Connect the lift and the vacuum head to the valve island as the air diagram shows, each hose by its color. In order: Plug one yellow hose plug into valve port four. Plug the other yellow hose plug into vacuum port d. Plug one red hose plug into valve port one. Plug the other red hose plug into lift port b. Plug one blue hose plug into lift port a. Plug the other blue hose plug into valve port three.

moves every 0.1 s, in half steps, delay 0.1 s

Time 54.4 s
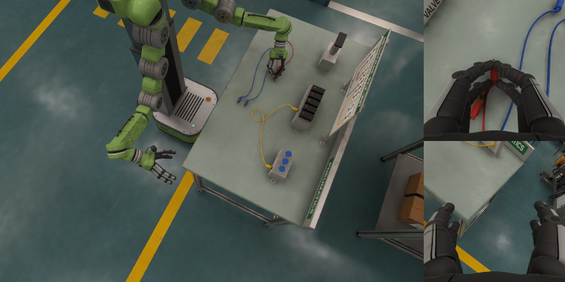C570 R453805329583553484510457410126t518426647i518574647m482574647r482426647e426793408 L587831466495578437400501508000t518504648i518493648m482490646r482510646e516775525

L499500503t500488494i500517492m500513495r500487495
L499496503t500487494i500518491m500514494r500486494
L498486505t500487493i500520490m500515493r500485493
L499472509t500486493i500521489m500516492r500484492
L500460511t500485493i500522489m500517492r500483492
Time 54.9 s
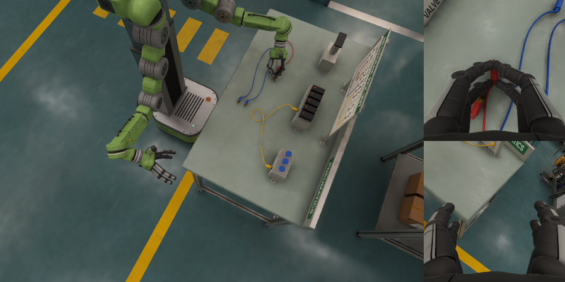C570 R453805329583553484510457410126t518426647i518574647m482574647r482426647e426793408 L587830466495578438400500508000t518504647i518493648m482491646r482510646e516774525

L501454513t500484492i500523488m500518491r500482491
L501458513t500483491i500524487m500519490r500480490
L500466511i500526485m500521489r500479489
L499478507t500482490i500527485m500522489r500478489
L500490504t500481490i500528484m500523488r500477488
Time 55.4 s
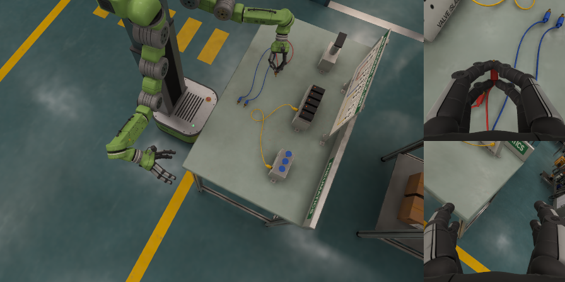C570 R453805329583553484510457410126t518426647i518574647m482574647r482426647e426793408 L587820469496578437400501508000t518503647i518493648m482491646r482509646e515771526

Lt500480489i500529483m500524487r500476487
Lt500480488i500530482m500525486r500475486
Lt500479488i500531481m500526485r500473485
Lt500478487i500532480m500527484r500472484
L500498500500498500500t500478486i500534479m500528483r500471483
L501492497500492500500t500477486i500535478m500529482r500470482
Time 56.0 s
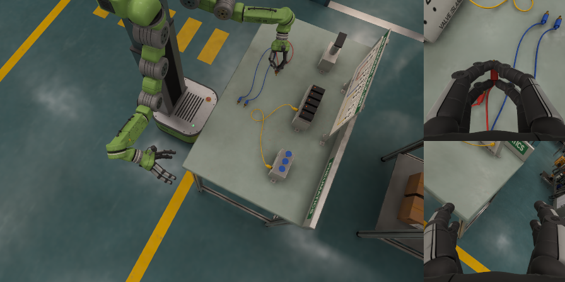C570 R453805329583553484510457410126t518426647i518574647m482574647r482426647e426793408 L588819469495578437400500508000t518503647i518493648m482491646r482509646e516770526

L506484493498484501500t500476485i500536476m500531481r500469481
L511480484498474501500t500475484i500537475m500532480r500468480
L514478477498464501500i500538474m500533479r500467479
L517480469497452499500t500474483i500538473m500533478r500466478
L519488463497446499500t500473482i500539472m500534477r500465477
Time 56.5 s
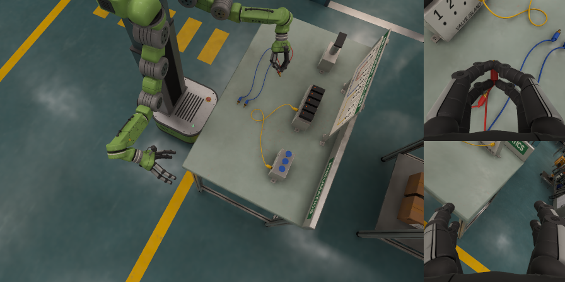C570 R453805329583553484510457410126t518426647i518574647m482574647r482426647e426793408 L591815464509577437401500485000t518502647i518493648m482491646r482509646e512770526

L523496457497442499500i500540471m500535476r500464476
L527504456497442497500t500472481i500541470m500536475r500463475
L530512454497442497500i500542469m500537474r500463474
L534518453496442495500t500471480i500543468m500538473r500462473
L539520455496444495500t500470479i500544466m500539472r500461472
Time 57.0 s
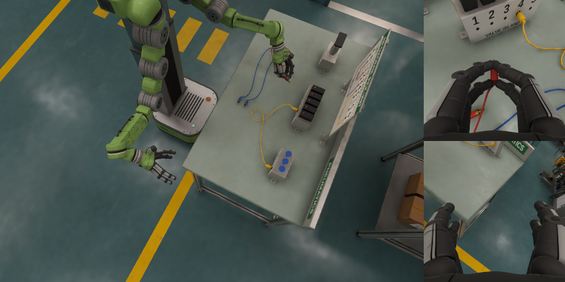C570 R453805329583553484510457410126t518426647i518574647m482574647r482426647e426793408 L599816453540576449422500438000t518502647i518493648m482491646r482509646e506772523

L540520457496450495500t500469478i500544465m500540470r500460470
L539514464496460495500t500469477i500545463m500541469r500459469
L533512471498472494500t500468476i500546462m500541468r500458468
L523508482498484496500i500547461m500542467r500458467
L514504492t500467475i500547460m500543466r500457466
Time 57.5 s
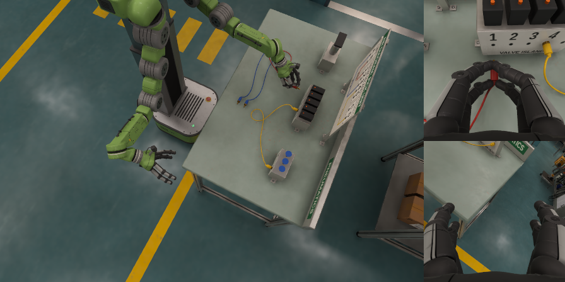C570 R453805328583553484510457410126t518426647i518574647m482574647r482426647e426793408 L609820443559573465449500414000t518502646i518493648m482491646r482509646e511772514

Li500548459m500544465r500456465
L501500502t500466474i500549458m500544464r500455464
Lt500466473i500549456m500545462r500455462
Lt500465472i500550455m500546461r500454461
L501498502i500551454m500546460r500453460
L504498500t500465471i500551453
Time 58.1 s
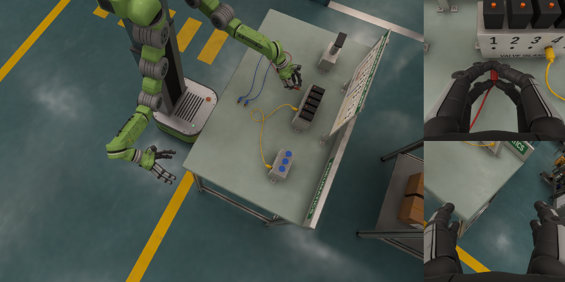C570 R453805329583553484510457410126t518426647i518574647m482574647r482426647e426793408 L611820442559573465450500414000t518501646i518493648m482491646r482509646e513772512

L510498498
L515498494
L520498491t500465472
L522498491
L520498491501500502500
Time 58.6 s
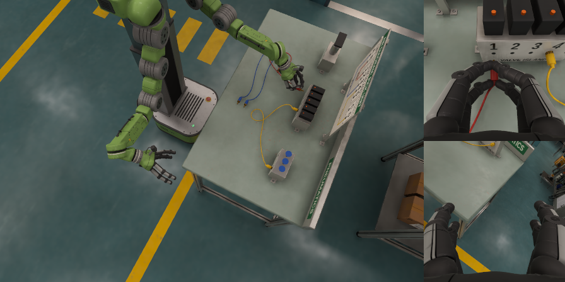C570 R453805329583553484510457410126t518426647i518574647m482574647r482426647e426793408 L614820440559573465450500414000t518501646i518493648m482491646r482509646e516771510

L517498493
L513498494
L508498499
L506496499
L506498499
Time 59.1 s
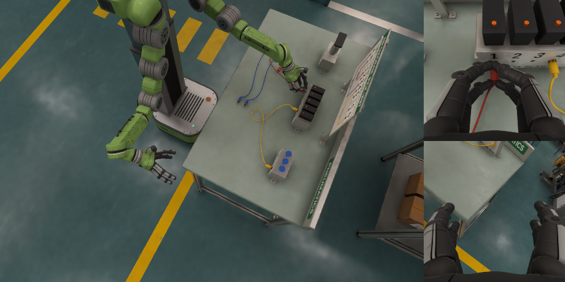C570 R453805329583553484510457410126t518426647i518574647m482574647r482426647e426793408 L618821438559574466450500414000t518501646i518493648m482491646r482509646e520770507

hold
hold
hold
L504496500498498494500
L504496500495498489500
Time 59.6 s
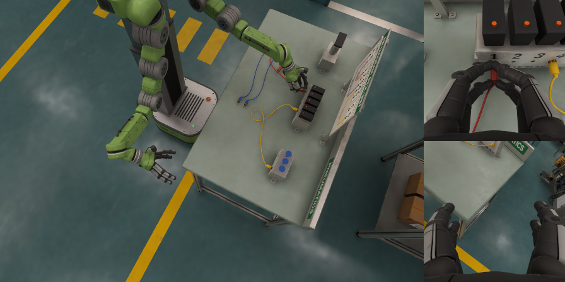C570 R453805329583553484510457410126t518426647i518574647m482574647r482426647e426793408 L618821438559574466450500414000t518501646i518493648m482491646r482509646e521769507

L503496501491496484500
L503496501487496480500
L503496501486496478500
L504494498486496478500
L509492496489496481500
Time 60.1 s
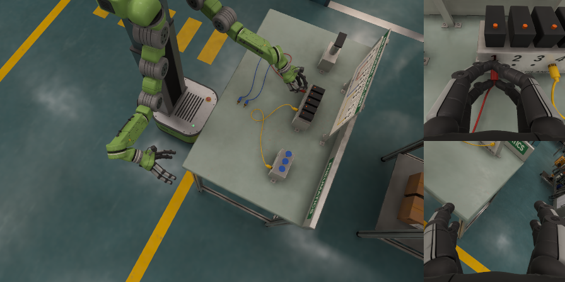C570 R453805329583553484510457410126t518426647i518574647m482574647r482426647e426793408 L618821438569562463452500412000t518501646i518493648m482491646r482509646e516774510

L517490493491496484500
L524488490493498490500m500547460
L529486487
L532488488
L528490490
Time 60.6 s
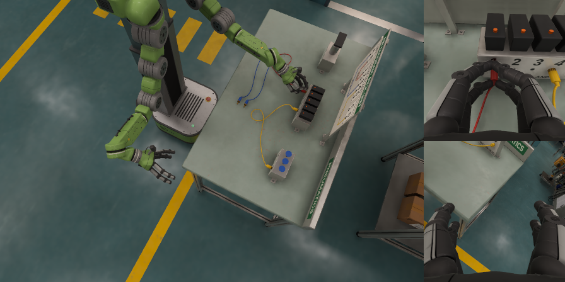C570 R452805329583553484510457410126t518426647i518574647m482574647r482426647e426793408 L619820437574555462454500411000t518501646i518493648m482491646r482509646e515777510

hold
hold
L525492492
L519492494
L512494497
L504494500
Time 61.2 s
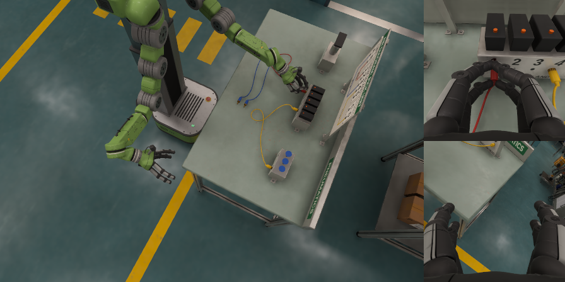C570 R452805329583553484510457410126t518426647i518574647m482574647r482426647e426793408 L619820437574556462454500411000t518501646i518493648m482491646r482509646e515777510

L499496503
L497496503m500547459
L495496504
hold
hold
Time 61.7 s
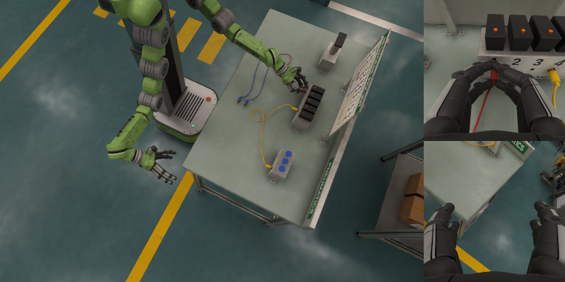C570 R453805328583553484510457410126t518426647i518574647m482574647r482426647e426793408 L619820437575554461454500411000t518501646i518493648m482491646r482509646e513778511

hold
L498498505
Lt500470477i500546461m500542466r500457466
Lt500488490i500526482m500524485r500476485
Lt500510499i500498496m500499498r500500498
Lt500515501i500489500m500491501r500509501
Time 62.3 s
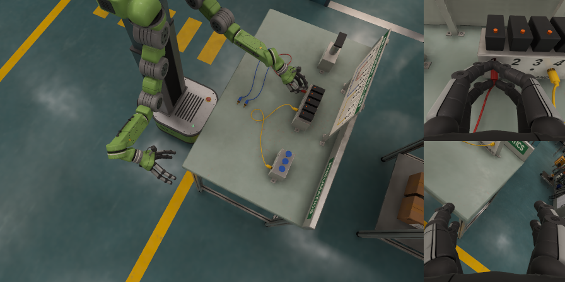C570 R453805328583553484510457410126t518426647i518574647m482574647r482426647e426793408 L619820437575553461454500411000t518504646i518494646m482491646r482509646e513778511

Li500488501m500489501r500510501
Lm500490501r500509501
Lt500503500m500496500r500503500
hold
L497498503m500501500r500499500
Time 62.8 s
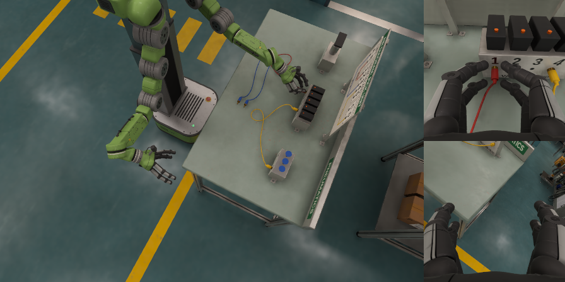C570 R453805329583553484510457410126t518426647i518574647m482574647r482426647e426793408 L619820438575553461454500411019t518518647i518482646m482480646r482519646e513778511

L491494510m500501500
L479488522501506502500m500501500
L466480537502514506500
L456474554506526508500
L449468570509538511500
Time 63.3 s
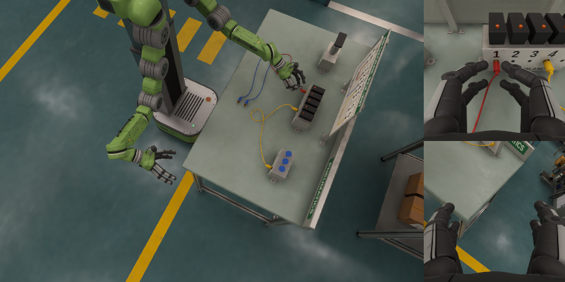C570 R453805329583553484510457410126t518426647i518574647m482574647r482426647e426793408 L613817443571556457448500415020t518518646i518482646m482482646r482518646e509778516

L449464579513546514500
L452464581515552515500
L459466583515556515500
L468470583517558514500e526486515
L477474584517560510500e543488510
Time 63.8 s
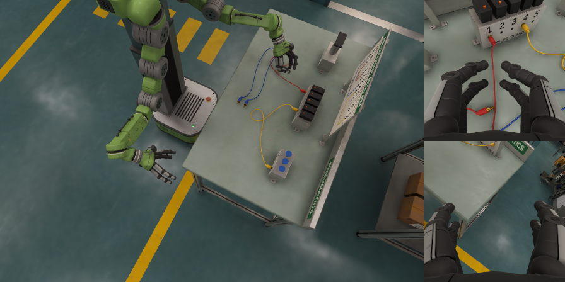C570 R453805329583553484510457410126t518426647i518574647m482574647r482426647e426793408 L600809463540569440417500445020t518518646i518482646m482482646r482518646e502773527

L484478583514560507500e556480509
L492482582511560506500e566470511
L499488579511560504500
L507494571507562501500
L514500564503562501500
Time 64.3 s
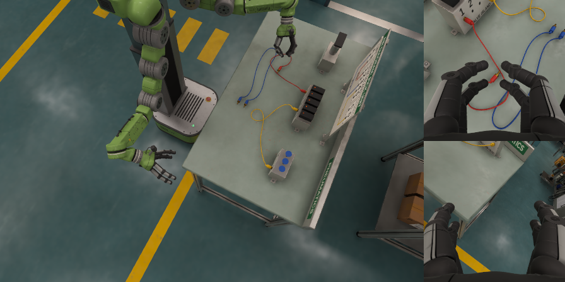C570 R453805329583553484510457410126t518426647i518574647m482574647r482426647e426793408 L596805483503577437400500495020t518518646i518482646m482482646r482518646e516768530

L523504553501560502500
L530510539501558502500
Re502500499 L533516527500552500500e600466499
Re501500502 L535520515500544500500e591480494
Re500498500 L533516505500530500500e570488491
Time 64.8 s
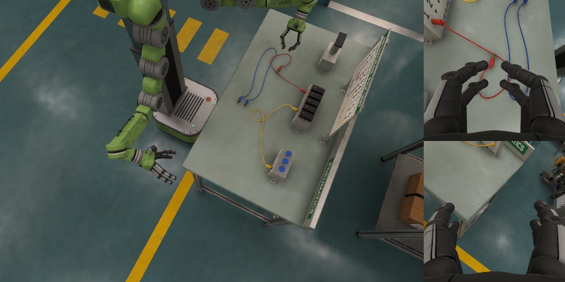C570 R453805329583553484510457410126t518426647i518574647m482574647r482426647e426793408 L602808494470577443411500546020t518518646i518482646m482482646r482518646e541757532

L525512498499518498500
L514508496
hold
L499498503502500499500
hold
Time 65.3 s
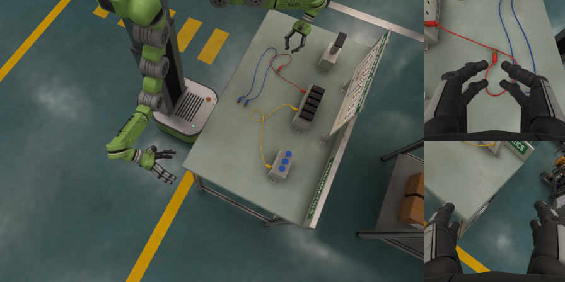C570 R453805329583553484510457410126t518426647i518574647m482574647r482426647e426793408 L607811493464577447417500556020t518518646i518482646m482482646r482518646e552755530

hold
L500502500
L497506497
L492510492
L485520485500498500500
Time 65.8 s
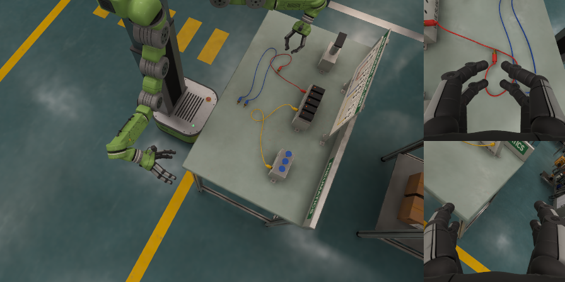C570 R453805329583553484510457410126t518426647i518574647m482574647r482426647e426793408 L606812493464577448418499557020t518518646i518482646m482482646r482518646e553756530

L482528477
L476538469499496498500
L474542465
L473544468
L477542471500498500500
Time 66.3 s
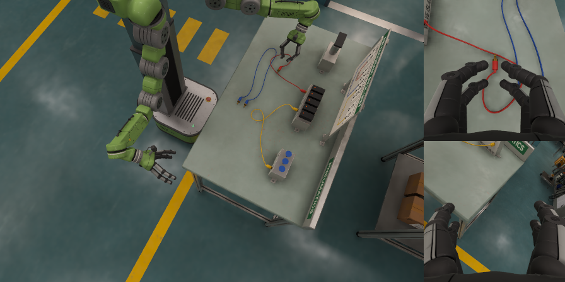C570 R453805329583553484510457410126t518426647i518574647m482574647r482426647e426793408 L601821485465577447416500555020t518518646i518482646m482482646r482518646e547763527

L482540477
L487534484
L491526489
L493518494
L496512500
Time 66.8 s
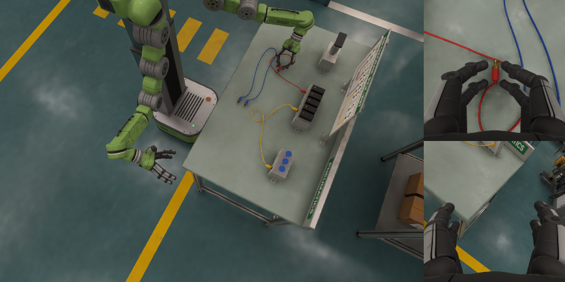C570 R453805329583553484510457410126t518426647i518574647m482574647r482426647e426793408 L598830479465577447416500554020t518518646i518482646m482482646r482518646e544769525

L498506501
hold
hold
hold
Lt500496500i500505500m500504500r500496500
hold
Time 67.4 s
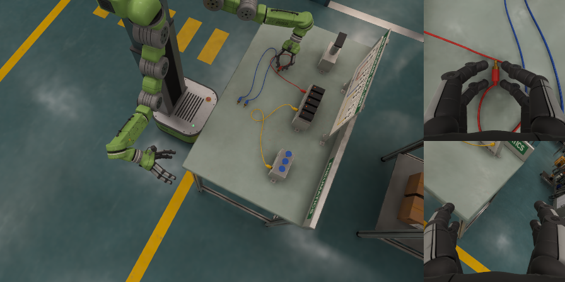C570 R453805329583553484510457410126t518426647i518574647m482574647r482426647e426793408 L597831479466577447416500554020t518518646i518482646m482482646r482518646e544770524

Lt500496500i500505500m500504500
Lt500496500i500505500m500504500r500496500
Lt500496500i500505500m500504500r500496500
Lt500496500i500505500m500504500r500496500
Lt500496500i500505500m500504500r500496500
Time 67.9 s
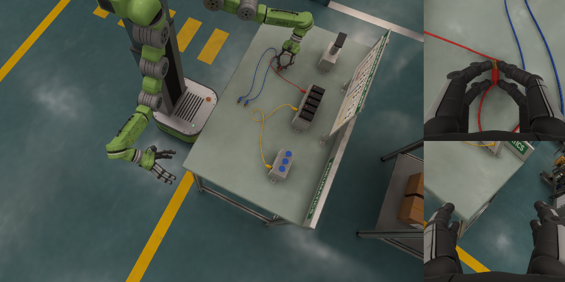C570 R453805329583553484510457410126t518426647i518574647m482574647r482426647e426793408 L598831479466577447416500554005t518511646i518490647m482487646r482514646e544770524

Lt500496500i500505500m500505500r500495500
Lt500496500i500505500m500505500r500501500
Lt500496500i500505500m500505500r500501500
Lt500495500i500506500m500506500
Lt500494500i500506499m500506500
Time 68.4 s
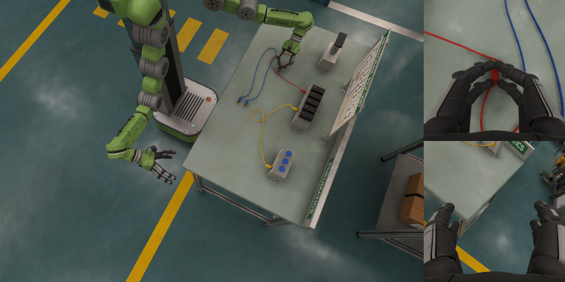C570 R453805329583553484510457410126t518426647i518574647m482574647r482426647e426793408 L598831479466577447416500554000t518507647i518494648m482491647r482514647e544770524

Lt500493499m500507499
Lm500507499
Lt500492496i500512495m500508496r500492497
Lt500480489i500529483m500524486r500475488
Lt500468478i500545465m500540470r500458473
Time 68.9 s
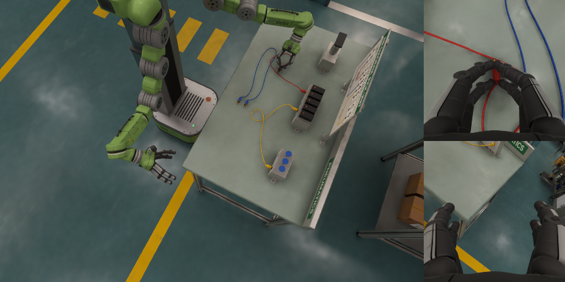C570 R453805329583553484510457410126t518426647i518574647m482574647r482426647e426793408 L598831479466577447416501554000t518505648i518494649m482495647r482515647e544770524

Lt500461469i500553449m500547457r500449460
L499504503r500450460
hold
Lm500546457
hold
L499502503
L500498504
L501488506
L501474508
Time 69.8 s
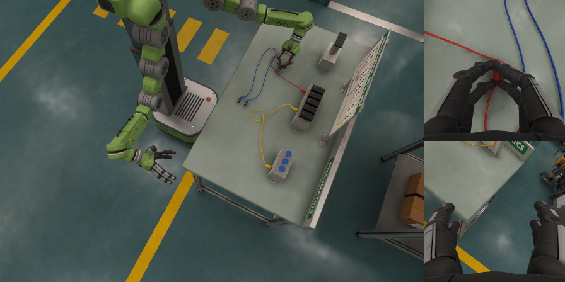C570 R453805329583553484510457410126t518426647i518574647m482574647r482426647e426793408 L598831479466577447416500554000t518502646i518494649m482496646r482514646e544770524

L502460510
L503454512
L505456511
L504466509
L502478506
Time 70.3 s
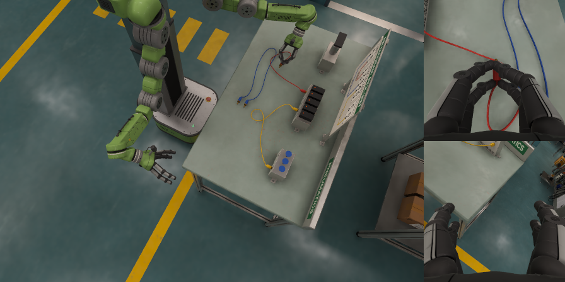C570 R453805329583553484510457410126t518426647i518574647m482574647r482426647e426793408 L599821481466577447416500554000t518502646i518494649m482496646r482514646e544766525

hold
hold
hold
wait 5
L502494504500494500500
L507488506500486500500
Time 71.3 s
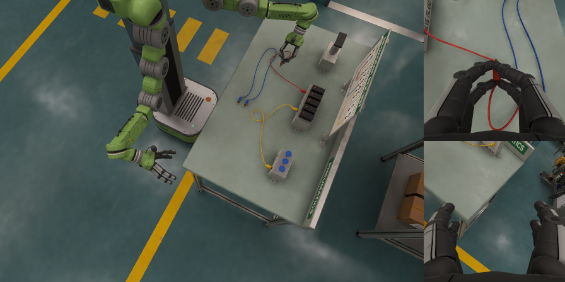C570 R453805329583553484510457410126t518426647i518574647m482574647r482426647e426793408 L599819482466577447416500554000t518502646i518494649m482496646r482514646e544764526

L514482512500476500500e485510511
L519480514500464500500e477518517
L523480518500454500500
L528482520500446500500
L532488523500442500500
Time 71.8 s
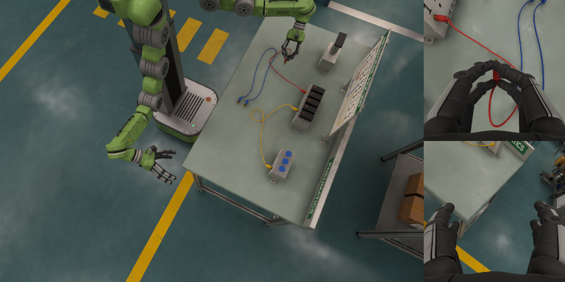C570 R453805329583553484510457410126t518426647i518574647m482574647r482426647e426793408 L604815484481578440405500530000t518502646i518494649m482496646r482514646e539767529

L534494524500440500500
L539500525500440500500
L542506526500440500500
L542508526499442498500
L543510523499442498500t500464471
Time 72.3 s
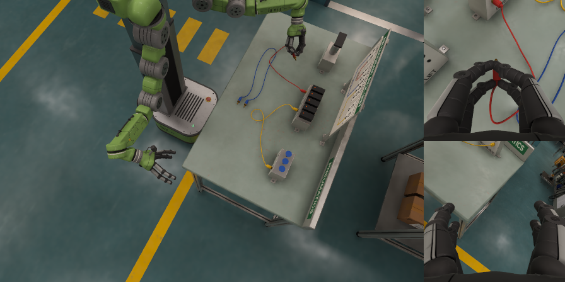C570 R453805329583553484510457410126t518426647i518574647m482574647r482426647e426793408 L615814490514578439403499477000t518502646i518494649m482496646r482514646e529773532

L545512520500440500500
L546514515502440499500
L546516511502444499500
L548516505502448499500
L545514503500456500500
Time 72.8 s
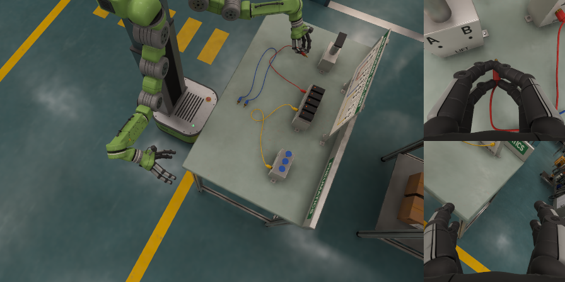C570 R453805329583553484510457410126t518426647i518574647m482574647r482426647e426793408 L628818495543578455428499431000t518502646i518494649m482496646r482514646e524776530

L539512499500468500500
L528508499502480499500
L518504497502490499500
L508502499
hold
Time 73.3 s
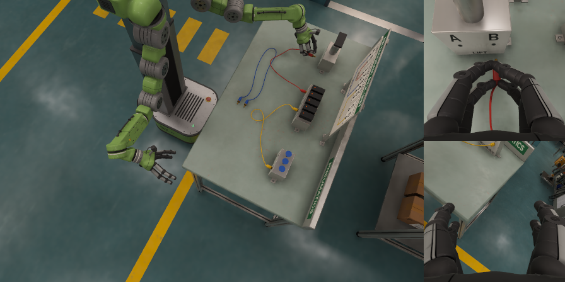C570 R453805329583553484510457410126t518426647i518574647m482574647r482426647e426793408 L638820495553578468448499414000t518502646i518494649m482496646r482514646e528776527

hold
hold
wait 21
L504498500
L510498498
L515498496
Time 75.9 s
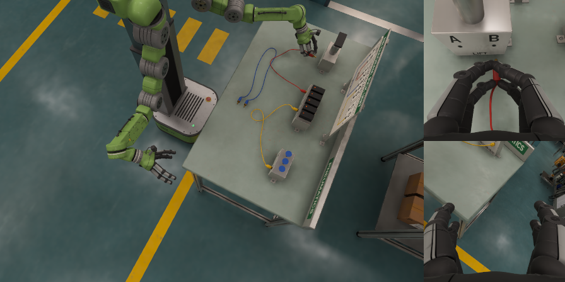C570 R453805329583553484510457410126t518426647i518574647m482574647r482426647e426793408 L638821495553578468448500414000t518502646i518494649m482496646r482514646e529776527

L519500494
L525498492
L525498492
L520498491
L515498494
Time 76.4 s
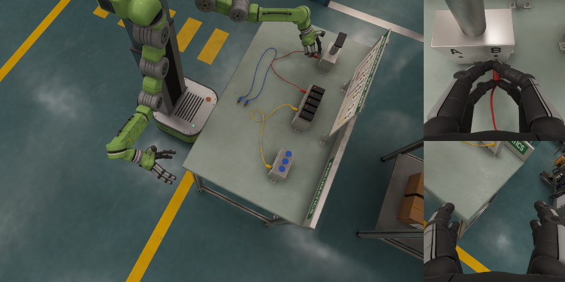C570 R453805329583553484510457410126t518426647i518574647m482574647r482426647e426793408 L644821492553578468448500414000t518502646i518494649m482496646r482514646e535773525

L509498496
L506498499
hold
hold
hold
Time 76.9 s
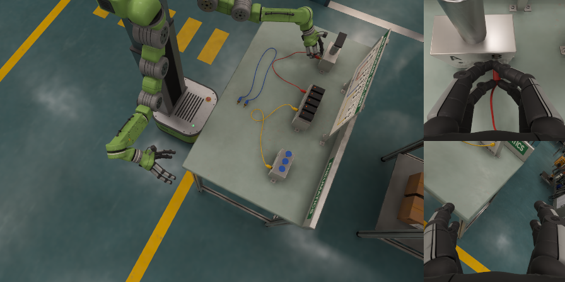C570 R452805329583553484510457410126t518426647i518574647m482574647r482426647e426793408 L646821491553579468448500414000t518502646i518494649m482496646r482514646e537771525

L503496501498498494500
L503496501496498491500
L501496502492496486500
L501496502488496481500
L499496503485496476500
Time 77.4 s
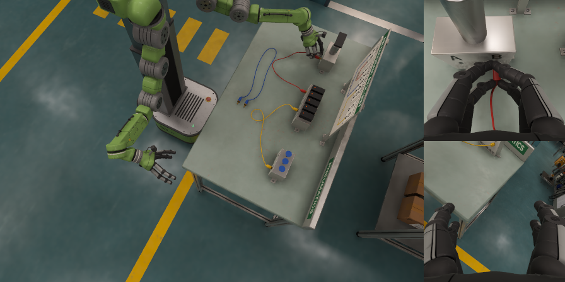C570 R453805329583553484510457410126t518426647i518574647m482574647r482426647e426793408 L646821491557575467449500414000t518502646i518494649m482496646r482514646e534774525

L499494503486494471500
L499494503486494473500
L503492501488496477500
L510490498490496482500
L517490495493496488500
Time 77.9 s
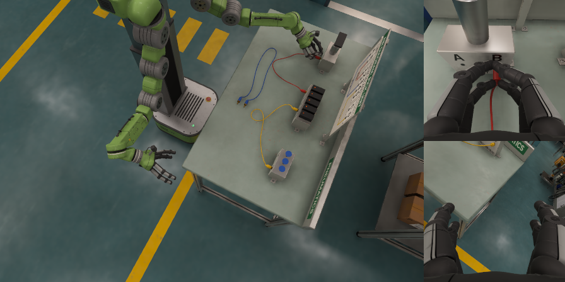C570 R453805329583553484510457410126t518426647i518574647m482574647r482426647e426793408 L646821491572558462453500412000t518502646i518494649m482496646r482514646e525782527

L525490492494498492500
L530488489
L527494491
L527492491
L527492491
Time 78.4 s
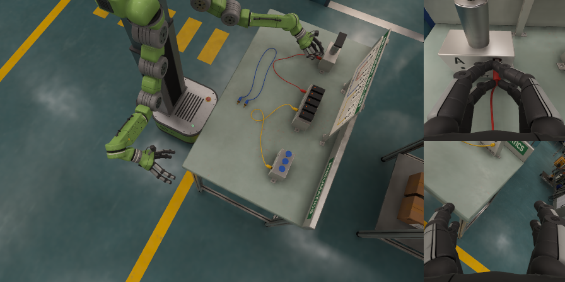C570 R452805329583553484510457410126t518426647i518574647m482574647r482426647e426793408 L647820491574555461453500412000t518502646i518494649m482496646r482514646e526782527

hold
L523492492
L517494495
L510494498
L503496501
